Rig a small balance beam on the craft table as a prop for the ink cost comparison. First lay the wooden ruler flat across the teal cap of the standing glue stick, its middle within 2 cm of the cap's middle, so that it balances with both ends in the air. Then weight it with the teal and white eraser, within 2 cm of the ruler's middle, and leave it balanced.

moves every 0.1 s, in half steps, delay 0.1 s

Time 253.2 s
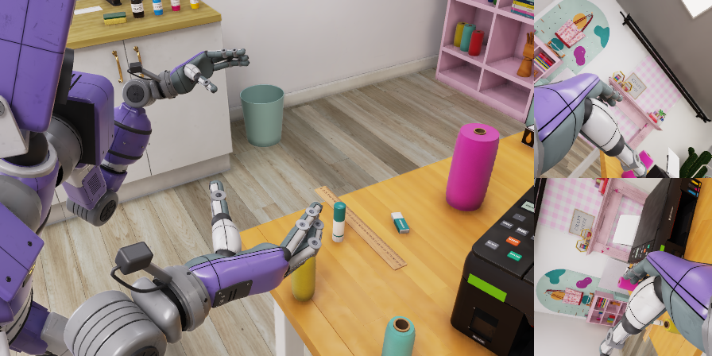C535 R496590364516486598596526488096t515488623i521606624m504606625r487607622e426653301 L474610508582494443448534422096t515512623i521394624m504394625r487393622e388682488

hold
Lm500502500
Li498500500m500519499r500511501
Li496500500m500544485r500542494
Li495500500m502554462r502563467
Lm502539457r503549448
Li498500500m502516470r502522457
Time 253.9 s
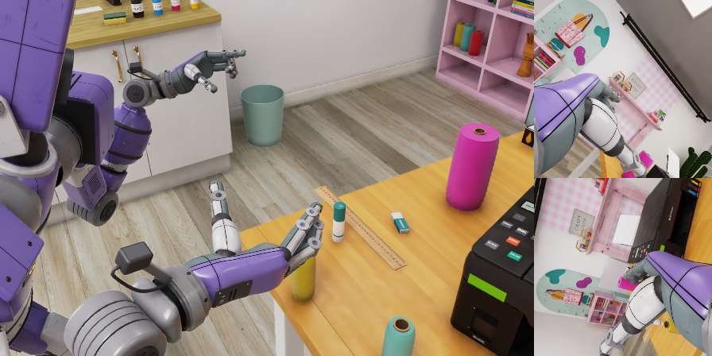C535 R496590364516486598596526488096t515488623i521606624m504606625r487607622e426653301 L474610508582494443448534422076t515512623i517395624m505448598r489451601e388682488

Lr501503478
Lm500501494r500500492
Li500501500m500500496r500499496
L506504494503500503500t500494501i500506501m500500497
L517510487508502507500t500489501i500511501
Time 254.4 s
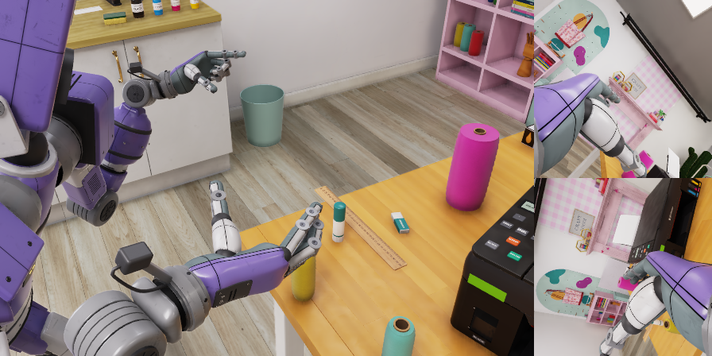C535 R496590364516486598596526488096t515488623i521606624m504606625r487607622e426653301 L474610508582494443448534422071t515512623i515396624m506456575r490460566e388682488

L532518475513504513500t500488501i500514498
L543526466518506517500t500489499i500514492
L553530457523508520500t500489493i500514484
L559534451526508524500t500487485i500511486
L562536449527508526500t500490484i500503492
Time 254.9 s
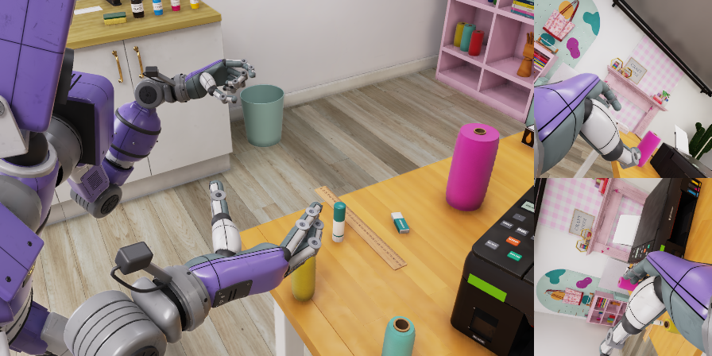C535 R496590364516486598596526488096t515488623i521606624m504606625r487607622e426653301 L485617499578515440439537430039t515492620i516420613m506456575r490460566e389680493

L562536449527508526500t500497491i501502497
L561536451527508526500t500500499i500499500
L564536450527508526500t500495499i501506498m500500498r500500499
L562536449528508524500t500497498i500501500m500501500r500500501e564464543
L562536449528508524500t500496498i500504499m500500499r500500499e569460539
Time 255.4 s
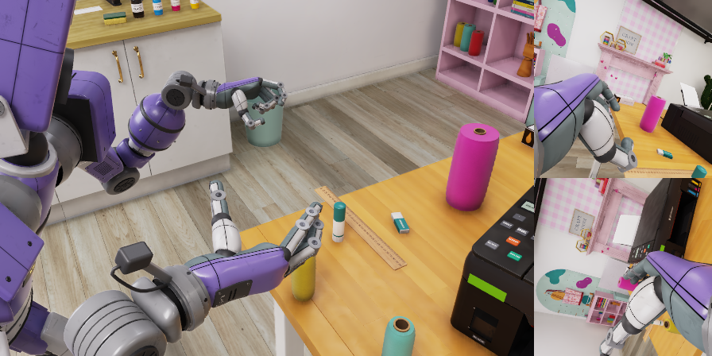C535 R496590364516486598596526488096t515488623i521606624m504606625r487607622e426653301 L501628486566548442425537445027t516483608i516425607m506456573r490460565e399672506

L562534449527508526500t500501499i499498501m500500501r500500501e574454536
L564534450527508526500i500498500
L564536450525508526500
L564536448525508526500i500499500
L565536446527508526500
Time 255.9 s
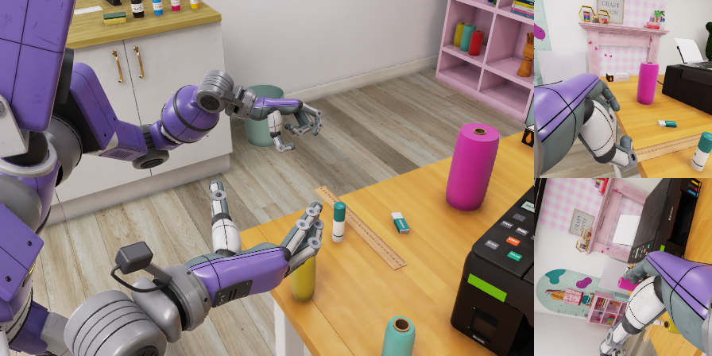C535 R496590364516486598596526488096t515488623i521606624m504606625r487607622e426653301 L517639473547574453414529459028t516483607i516424607m506456574r490460566e419660514

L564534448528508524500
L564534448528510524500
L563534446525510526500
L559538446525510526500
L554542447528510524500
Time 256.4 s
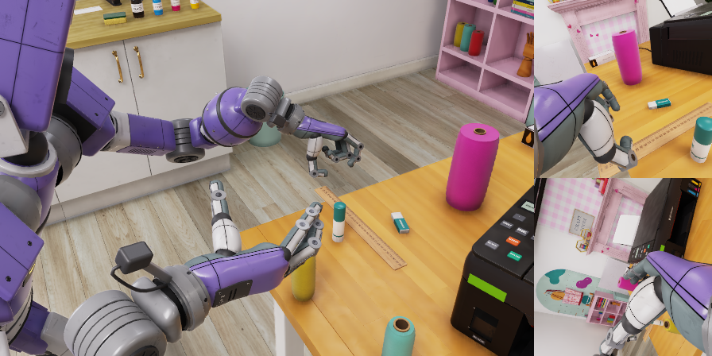C535 R496590364516486598596526488096t515488623i521606624m504606625r487607622e426653301 L533650460524593471405516472028t516483607i516423607m506456574r490460566e445652506

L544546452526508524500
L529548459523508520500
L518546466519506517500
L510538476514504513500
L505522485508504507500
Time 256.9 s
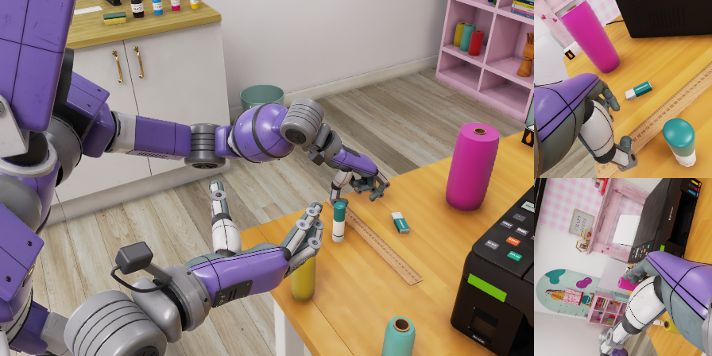C535 R496590364516486598596526488096t515488623i521606624m504606625r487607622e426653301 L541662450504599490402502481028t516483607i516423607m506456574r490460566e459648491

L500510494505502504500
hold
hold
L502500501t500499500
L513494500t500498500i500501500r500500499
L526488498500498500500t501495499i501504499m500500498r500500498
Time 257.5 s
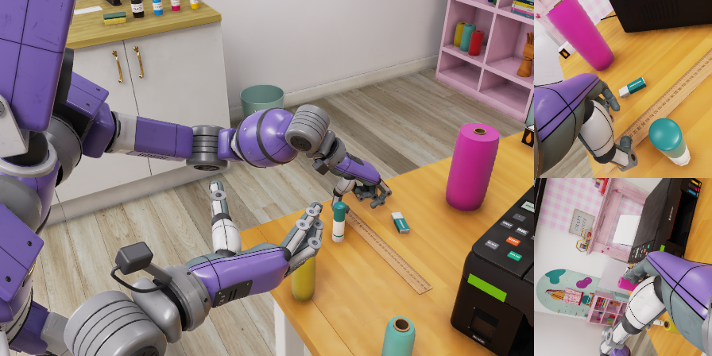C535 R496590364516486598596526488096t515488623i521606624m504606625r487607622e426653301 L541664449501600494402500482028t516483607i516423607m506456574r490460566e461647488

L540482495502496501500t500498500i500502500m500500499r500500499
L550478490504494499500t501500500m500500501r500500501
L550480473508490501500t500502500m500500501r500500501
L541490455510486501500i500499500
L517506444510484501500
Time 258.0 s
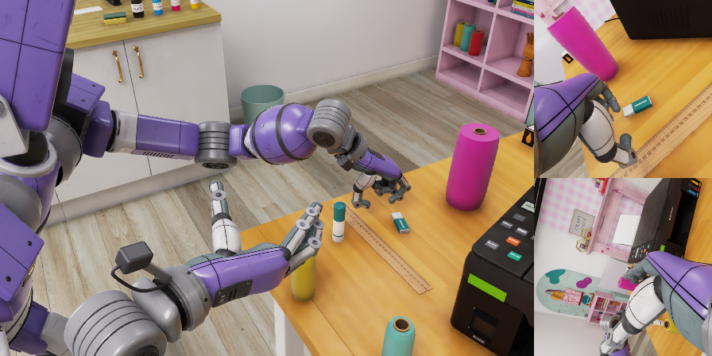C535 R496590364516486598596526488096t515488623i521606624m504606625r487607622e426653301 L552660446500600497403499477024t516481606i516426607m506456574r490460566e468640479

L493518440508486501500
L476526445506490500500
L471526454506492502500
L475522468504494501500
L481516476502496501500
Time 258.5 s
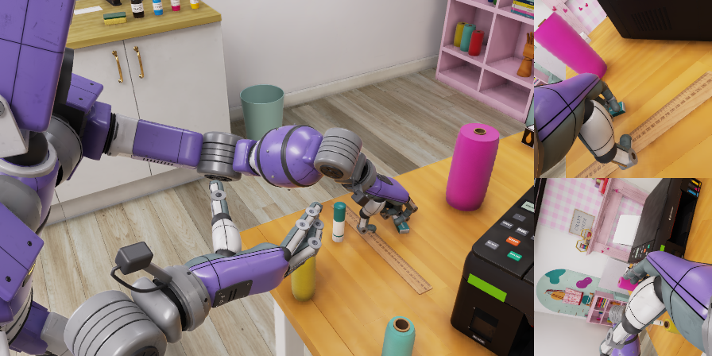C535 R496590364516486598596526488096t515488623i521606624m504606625r487607622e426653301 L550664433499600504406500466026t516481606i516425607m506456574r490460566e471641467

L489510488
hold
L500498500
hold
L500500500
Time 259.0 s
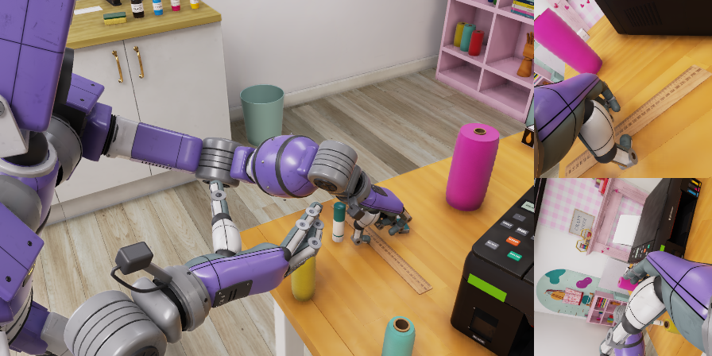C535 R496590364516486598596526488096t515488623i521606624m504606625r487607622e426653301 L548666430498600504406500465026t516481606i516425607m506456574r490460566e471642465

L498508499
L497514501
L497518501
L498518499
L500514500
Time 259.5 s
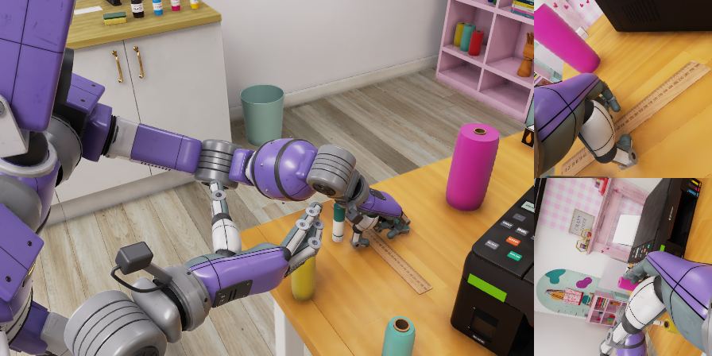C535 R496590364516486598596526488096t515488623i521606624m504606625r487607622e426653301 L547669430498600504406500465026t516481606i516425607m506456574r490460566e470644466

L500510500
hold
hold
Lt500498500i500502501
Lt500495500i500504501
Lt501496500
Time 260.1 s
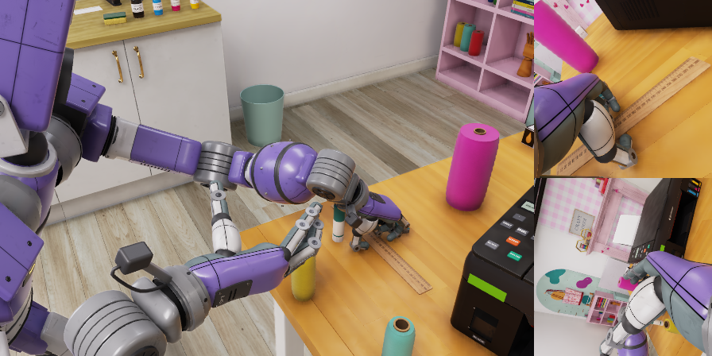C535 R496590364516486598596526488096t515488623i521606624m504606625r487607622e426653301 L547671430499600504406500465024t516480606i516426607m506456574r490460566e469645466

Li501505500
Li500505500
Lt500499500i501505500
Lt500497500i500504501
Lt500496500i500504501
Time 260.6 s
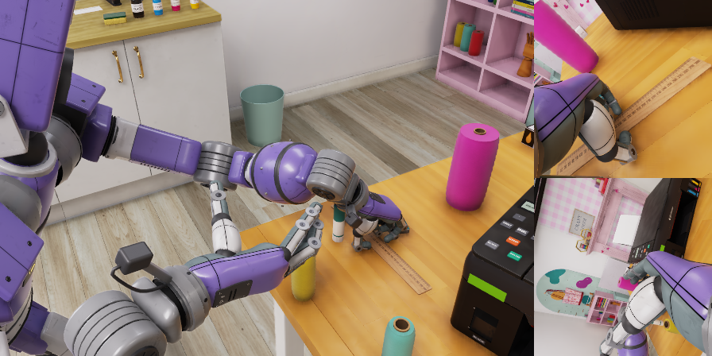C535 R496590364516486598596526488096t515488623i521606624m504606625r487607622e426653301 L547671430498600504406500465017t517476606i517433607m506456574r490460566e469645466

Lt500498500i500502501
Lt500499499i500502499m500500499r500500499
Lt500497498i500503498m500500497r500500497
Lm500500497
Lt500496499i501505499m500500497r500500497
Lm500500497r500500497
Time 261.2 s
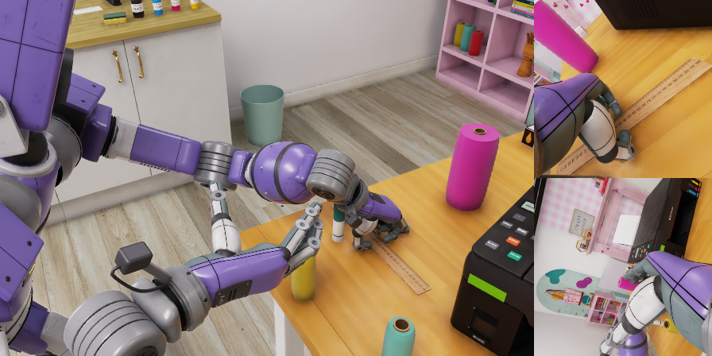C535 R496590364516486598596526488096t515488623i521606624m504606625r487607622e426653301 L547671430498600504406500465015t517475606i517433607m506456571r490460563e469645466

Lm500500497
L500502500m500500497r500500497
L500492500
L500480500m500500497r500499498e507486504
L500464500500502500500
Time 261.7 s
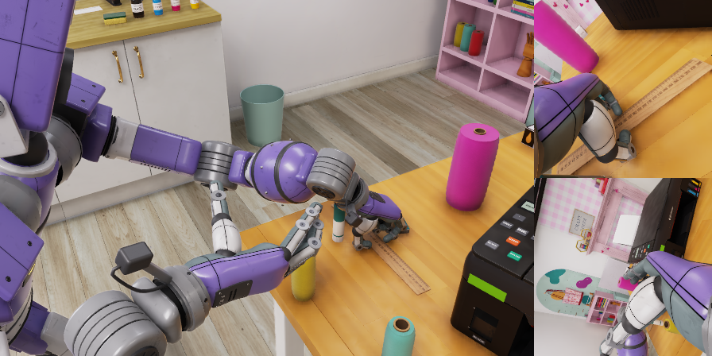C535 R496590364516486598596526488096t515488623i521606624m504606625r487607622e426653301 L547670430498600504406500465015t517475607i518433608m506456567r490459559e469644466

L497452501502504501500
L496438501500508500500m500499499r500499499
L493430502500512500500
L490424503500516500500
L482422504500520500500
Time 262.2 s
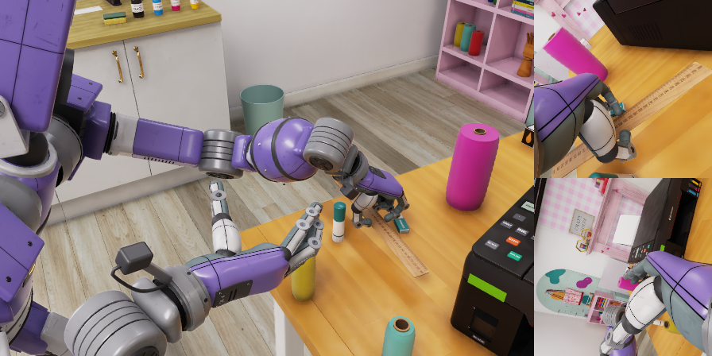C535 R496590364516486598596526488096t515488623i521606624m504606625r487607622e426653301 L546655430499600505404500471015t517475607i518433608m506455564r490458558e472638467

L463436509500522500500
L445454513500526500500
L438478515499526502500e485510550
L440498513499520502500
L456512510499514502500
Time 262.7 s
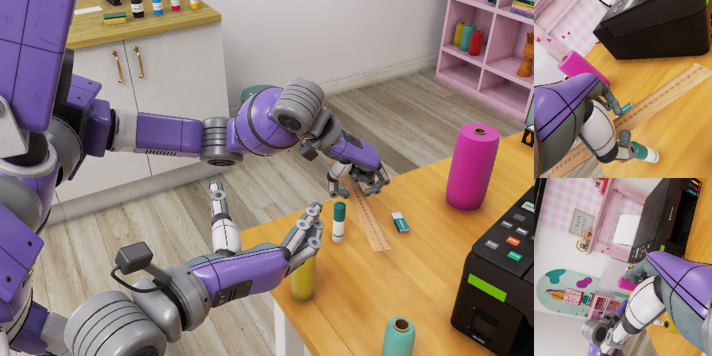C535 R496590364516486598596526488096t515488623i521606624m504606625r487607622e426653301 L534642433500600505400501492015t517475607i518433608m506455564r490458557e471636476

L473516505500510500500
L487512502
L496506501
hold
hold
L500506500495500502500
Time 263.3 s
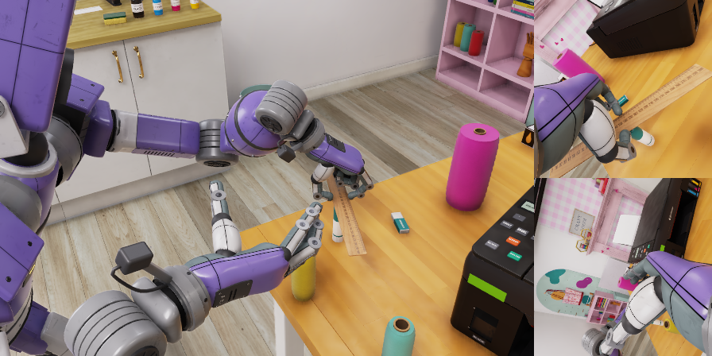C535 R496590364516486598596526488096t515488623i521606624m504606625r487607622e426653301 L529645434501600505400501498015t517475607i518433608m506455564r490458557e468640481

L502512501491500501500
L502516501491500501500
L500516500492500499500
L500512500
L500508500
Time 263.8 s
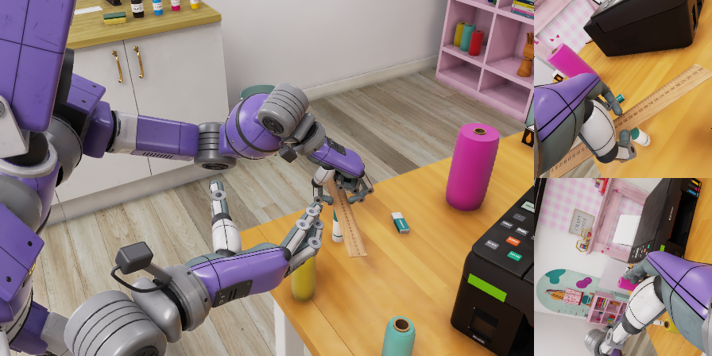C535 R496590364516486598596526488096t515488623i521606624m504606625r487607622e426653301 L529648434500600499400500498015t517475607i518433608m506455564r490458557e466643482

hold
hold
hold
L500502500
hold
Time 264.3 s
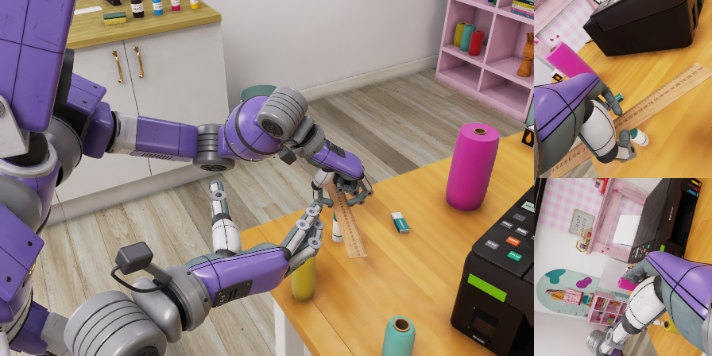C535 R496590364516486598596526488096t515488623i521606624m504606625r487607622e426653301 L529649434500600498400500498015t517475607i518433608m506455564r490458557e466644482

hold
L500502500t500497499i500504499
Lt500499500i500501500
Lt500501500i500499500
Lt500502500
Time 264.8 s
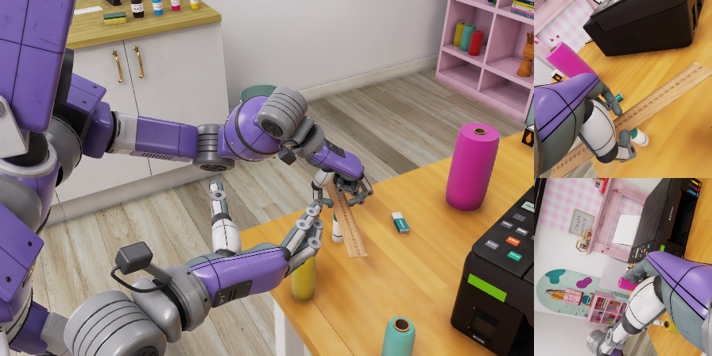C535 R496590364516486598596526488096t515488623i521606624m504606625r487607622e426653301 L529649434500600498400500498016t517475607i517433608m506455564r490458557e466644482

L500502500t500503500i500497500
Lt500503500i500497500
Lt499505500i499494500m500500502r500501502
Lt499506500i499492500m500501505r500501505
Lt499505500m500501507r500501505
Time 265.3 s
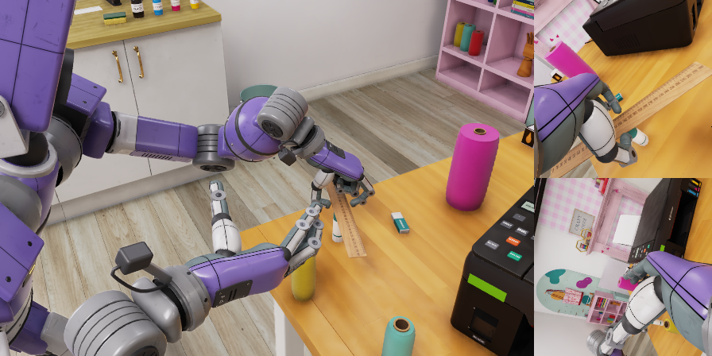C535 R496590364516486598596526488096t515488623i521606624m504606625r487607622e426653301 L529649434500600498400500498024t517480607i517428608m506456566r490458559e466644482

Lm500500506r500501505
Lm500500504r500501504
Lm500500503
hold
hold
L500486500
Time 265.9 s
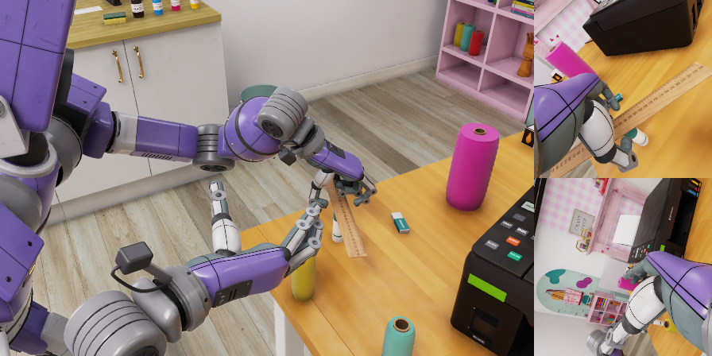C535 R496590364516486598596526488096t515488623i521606624m504606625r487607622e426653301 L529649434500600498400500498030t516484607i516423608m506456574r490460566e466644482

L502470501
L516456503504498501500
L533454509506498502500
L559472518513496500500
L580498525517494500500t500498499i500503499
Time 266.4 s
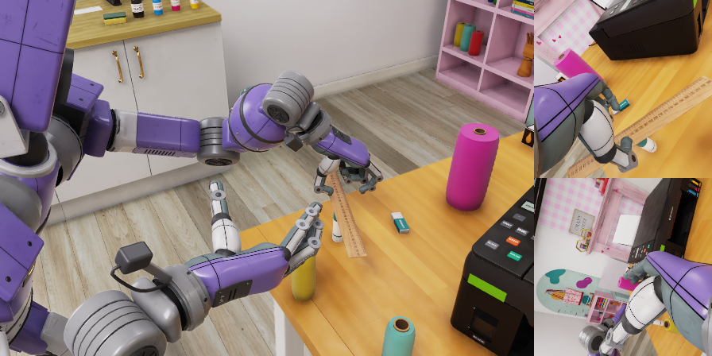C535 R496590364516486598596526488096t515488623i521606624m504606625r487607622e426653301 L532641435499600500400499497030t516484607i516423608m506456574r490460566e469637480

L588522528517492500500t500496499i500505500
L586540527517494500500t500495499i500505500
L573560523515494499500t500498500i500501500
L563574520513496500500t501496500i501502499m500500498r500500498
L549578517509496499500t501498500i500501500m500500501r500500501
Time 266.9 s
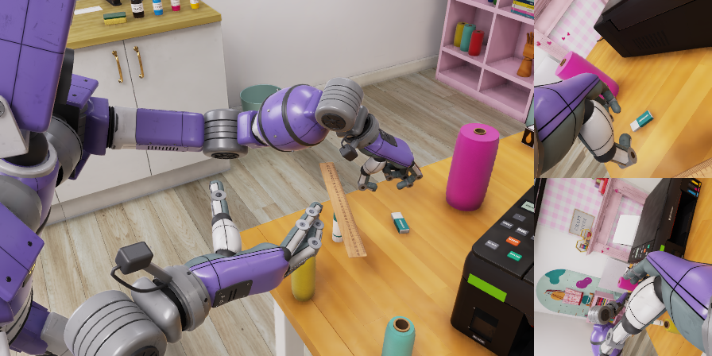C535 R496590364516486598596526488096t515488623i521606624m504606625r487607622e426653301 L553647442498599515400499492023t516480606i517428608m506456574r490460566e474630472

L538572513507498498500t500500499i500503500m500500499r500499500
L521560505505498498500t501500500i500500501m500500501r500500501
L508546503t500500501
L500526500i500499500
L500508500
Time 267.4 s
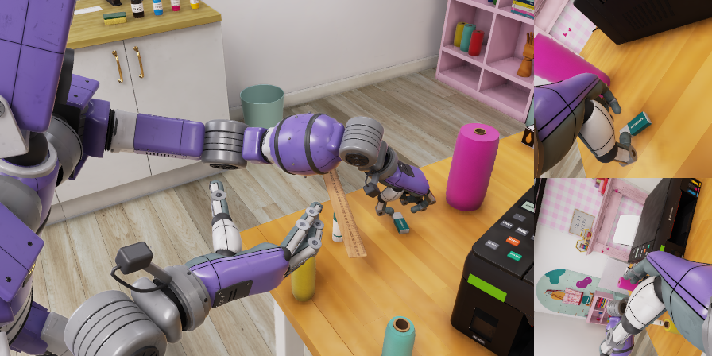C535 R496590364516486598596526488096t515488623i521606624m504606625r487607622e426653301 L561664445497598521401499489020t517478606i517429608m506456574r490460566e474633467

hold
Lt500500499
L500502500t500499499
L500510500t500497499i500503499m500500499r500500499
L500520500t500499500i500501500m501500500r500500501
L500524500t500498500i500502500m500500499r500500499
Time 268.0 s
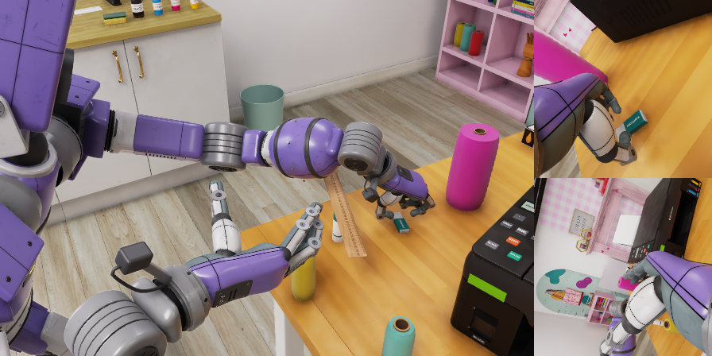C535 R496590364516486598596526488096t515488623i521606624m504606625r487607622e426653301 L562666445498598521401500489019t517477606i517429607m506456574r490460566e473634467

L500520500t500500501i500500501m500500501r500500501
L500510500
Lt500501500
L500500500
Lt501495500i501505500
Lt501495500
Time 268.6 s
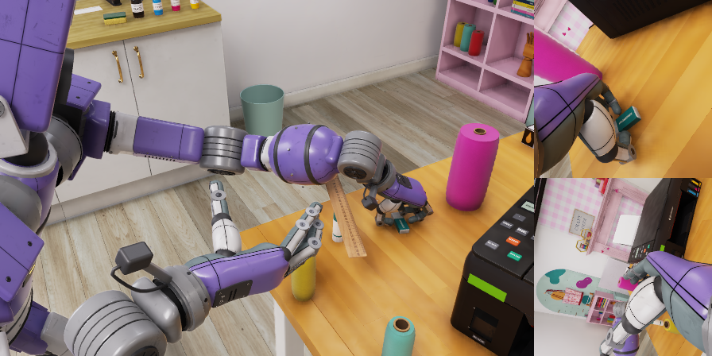C535 R496590364516486598596526488096t515488623i521606624m504606625r487607622e426653301 L561670445498598521401500489018t517476607i517430608m506456575r490460567e473636467

Li501505500
Li500505500
Lt500499500i500505500
Lt500498500i500505500
Lt500501499i500501499r500500499
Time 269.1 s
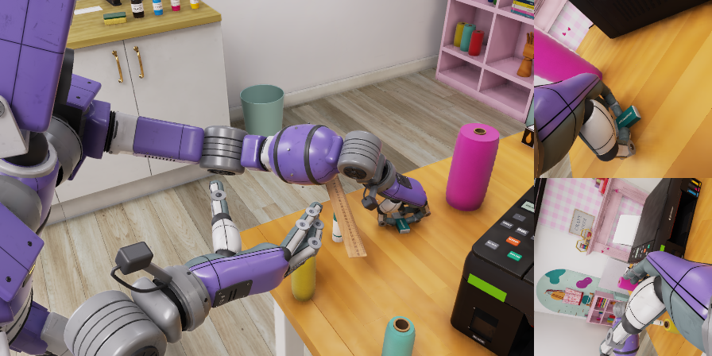C535 R496590364516486598596526488096t515488623i521606624m504606625r487607622e426653301 L561670445498598521401500489009t518471607i518438608m506456575r490460567e473636467

Lt500498498i500502498m500500498
Lt500495498i501505497m500500497r500500497
Lm500500497r500500497
Lm500500497r500500497
Lt500494498i501508497m500500497r500500497
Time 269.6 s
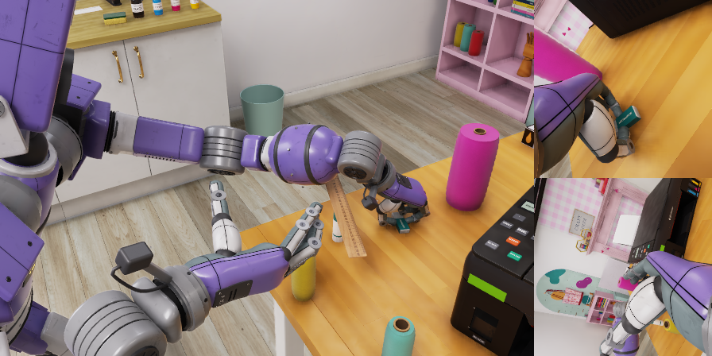C535 R496590364516486598596526488096t515488623i521606624m504606625r487607622e426653301 L561670445498598521401500489007t517470606i518439608m506456572r490460564e473636467

Lm500500497r500500497
Lm500500497r500500497
hold
L500494500t501495497m500500497r500499497
L500480500e505484504
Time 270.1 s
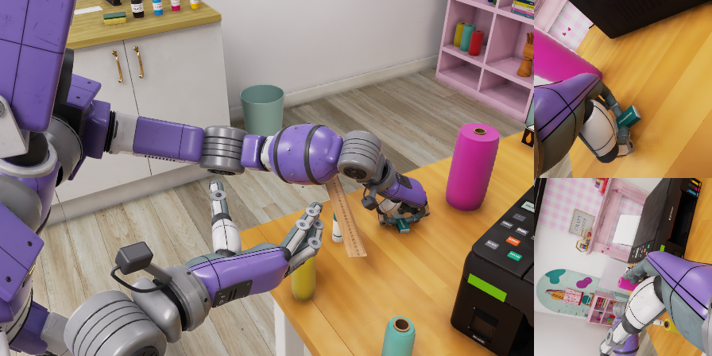C535 R496590364516486598596526488096t515488623i521606624m504606625r487607622e426653301 L561670445498598521401500489007t517469607i518439608m506456567r490460559e473636467

L498460499m500500497r500499498
L492440499
L486426497m500499498r500499499
L480410495
L465412490500502500500
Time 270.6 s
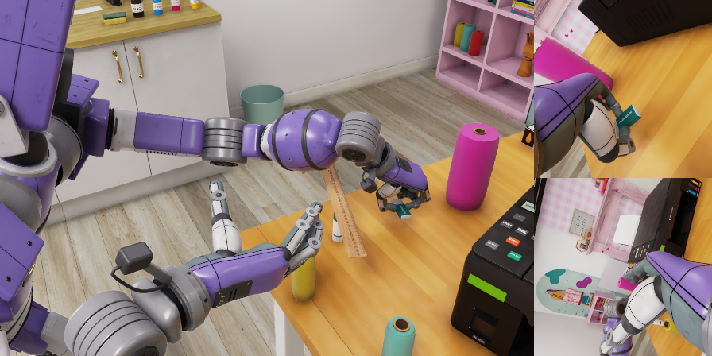C535 R496590364516486598596526488096t515488623i521606624m504606625r487607622e426653301 L560658444498598520401500489007t518469607i518439609m506456564r490458557e474631469

L446426484500504500500
L429448480499504502500
L413472476501504503500e490516530
L410494473501506503500
L415502475
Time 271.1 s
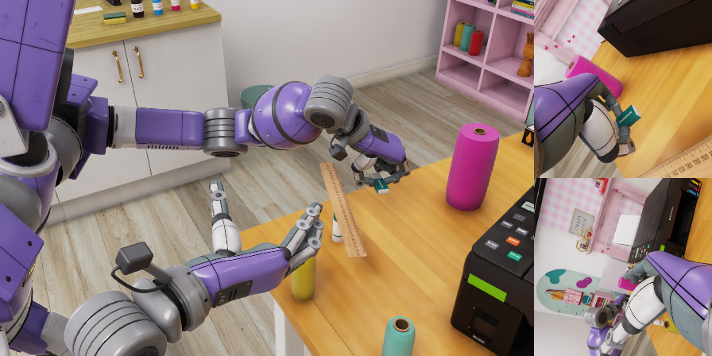C535 R496590364516485598596526488096t515488623i521606624m504606625r487607622e426653301 L545641440499598521400501492007t518469607i518439609m506455563r490458556e473630474

L432510481499504502500
L456518487
L475520493
L491510497
L498504499
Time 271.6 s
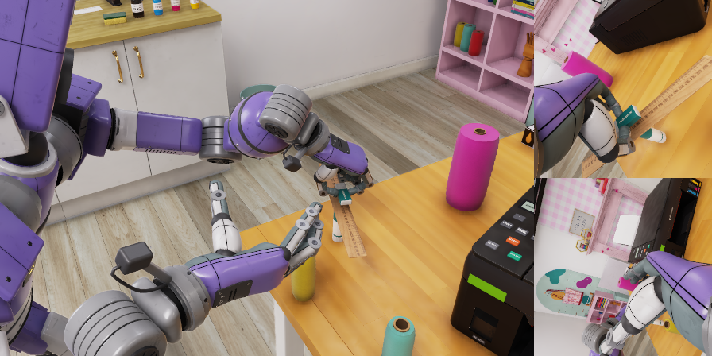C535 R496590364516486598596526488096t515488623i521606624m504606625r487607622e426653301 L529644436499598521400500496007t518469607i518439609m506455563r490458556e470636478

hold
hold
L500506500504502501500
L500512500508504501500
L500514500509502499500t499495498r500499499
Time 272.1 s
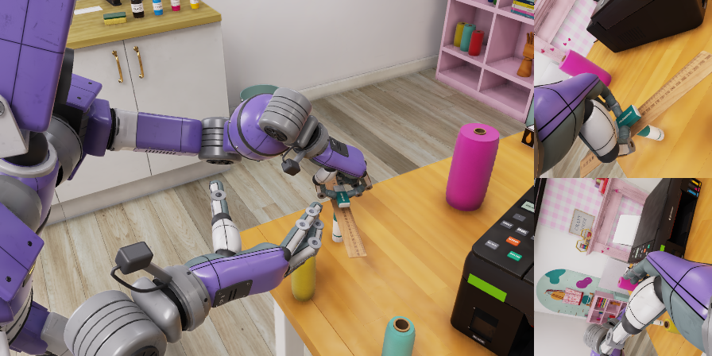C535 R496590364516486598596526488096t515488623i521606624m504606625r487607622e426653301 L529645436499597523400499496007t518469607i518439609m506455563r490458556e470637478

L500512500506502500500
L500510500
L500508500
hold
hold
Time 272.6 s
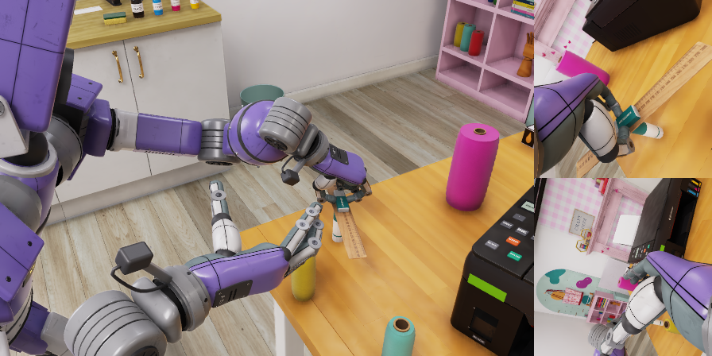C535 R496590364516486598596526488096t515488623i521606624m504606625r487607622e426653301 L529647436499596526400500498007t518469607i518439609m506455563r490457555e470637478

hold
L500502500t499496498i501506497
Lt500499499i501502499
Lt500501500i500499500
Lt500502500i500499500
Lt500503500i499498500
Lt500503500i499497500
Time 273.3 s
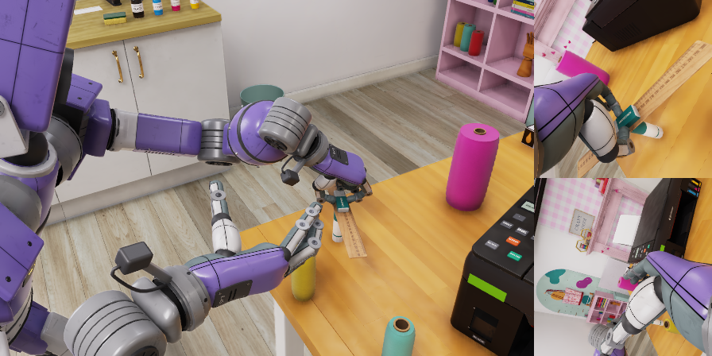C535 R496590364516486598596526488096t515488623i521606624m504606625r487607622e426653301 L529648436499597526400500498009t518470607i518438608m506455563r490457555e470638478

Lt499505500i499493500m500500502r500501502
Lt499505500i499490500m500501506r500501505
Li499491500m500500506r500501506
Li499494499m500500506r500501505
L500498500i500500499m500500505r500501505
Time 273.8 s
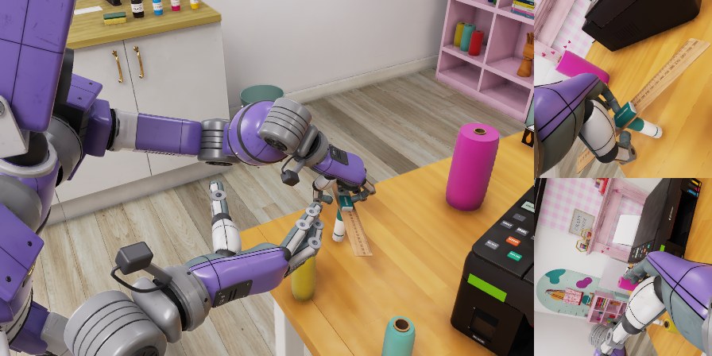C535 R496590364516486598596526488096t515488623i521606624m504606625r487607622e426653301 L529648436499596526400500498020t517477607i517427608m506456568r490458560e470638478

L500486500i500503500m500501504r500501504
L498470499r500501503
L489452502498500495500i500502500m500500501e508472509
L475442504494502492500t500503500i500497500e502462530
L452440511489504483500t499508502i499492502m500500501e490460560
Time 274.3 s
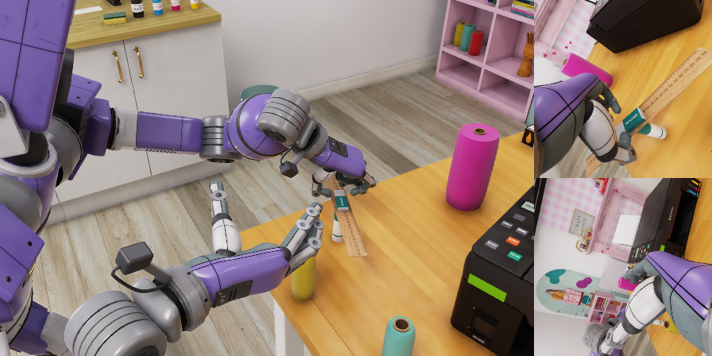C535 R496590363516485598596526488096t515488623i521606624m504606625r487607622e426653301 L528642436500597526400501498020t517477607i517429608m506457574r490460566e471634478

L432448515482506477500e476464583
L427458515481506476500t499505501e469468584
L436464514484506480500e468468574
L452472509488504485500e475470555
L466480505491504490500e480474540
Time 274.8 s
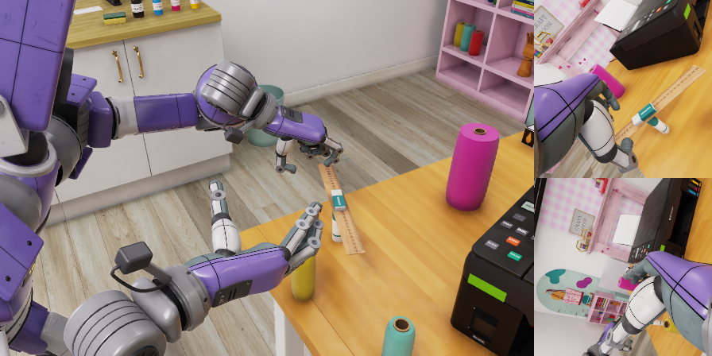C535 R496590364516486598596526488096t515488623i521606624m504606625r487607622e426653301 L514629439520597512402520501032t516485608i516421610m506457574r490460566e465625496

L482490504e488484523
L493498502498500499500
L500500500
hold
hold
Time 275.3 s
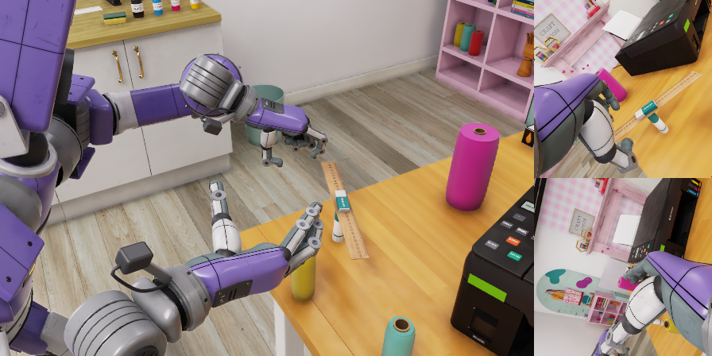C535 R496590364516486598596526488096t515488623i521606624m504606625r487607622e426653301 L509627439524597508403524502032t516486608i516421610m506457574r490460566e463621502

hold
hold
hold
hold
hold
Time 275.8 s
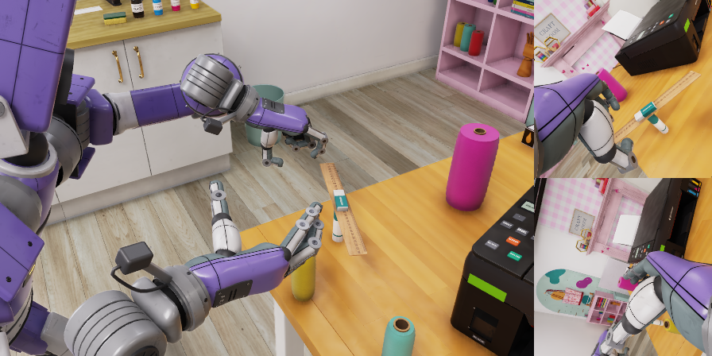C535 R496590364516486598596526488096t515488623i521606624m504606625r487607622e426653301 L509626439524597508403524502032t516486608i516421610m506457574r490460566e463621502

hold
hold
hold
hold
hold
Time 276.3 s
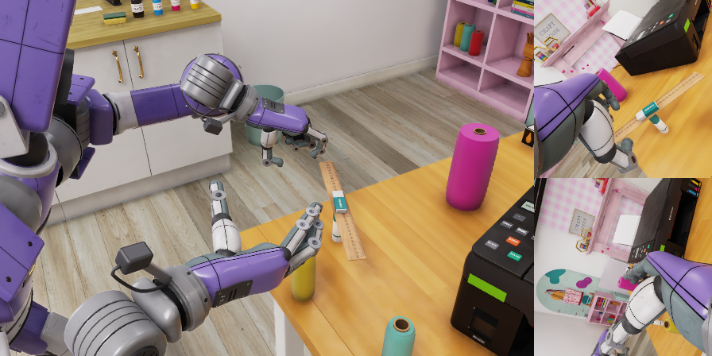C535 R496590364516486598596526488096t515488623i521606624m504606625r487607622e426653301 L509626439524597508403524502032t516486608i516421610m506457574r490460566e463621502

hold
hold
hold
hold
hold
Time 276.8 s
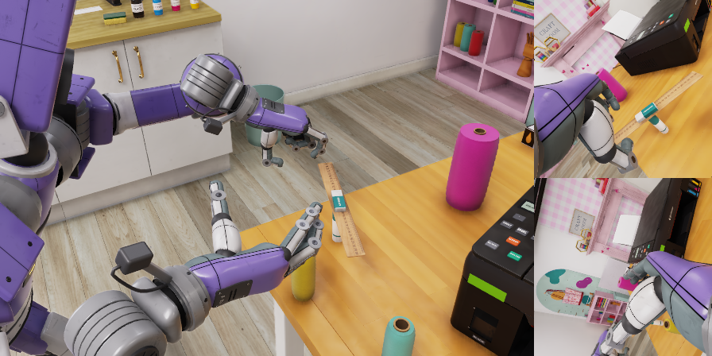C535 R496590364516486598596526488096t515488623i521606624m504606625r487607622e426653301 L509626439524597508403524502032t516486608i516421610m506457574r490460566e463621502

hold
hold
hold
hold
hold
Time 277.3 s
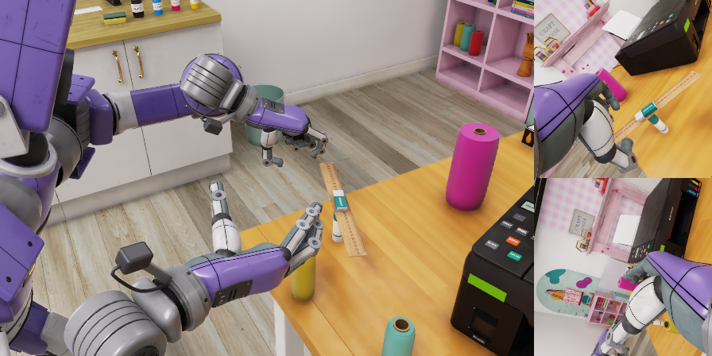C535 R496590364516486598596526488096t515488623i521606624m504606625r487607622e426653301 L509626439524597508403524502032t516486608i516421610m506457574r490460566e463621502

hold
hold
hold
hold
hold
